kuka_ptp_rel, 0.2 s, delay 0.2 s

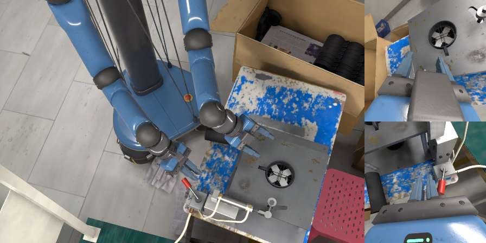R joints -3 16 92 20 -68 153, 666 -113 844, 61 35 -71, 50 -87 0, 12. L joints -23 41 67 -42 -90 21, 719 110 930, 46 53 -71, 22 -85 -49, 62. Torso joints 610. Camera 1080 -265 2092, -43 15 -89, 49 86 -9

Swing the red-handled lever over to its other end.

R: PTP_REL {A1 2.56, A2 0.46, A3 -0.88, A4 1.69, A5 -0.50, A6 -2.92}
L: PTP_REL {A1 -2.44, A2 -3.06, A3 5.17, A4 -0.53, A5 -2.77, A6 -21.99}
L: GRIP(69.8)
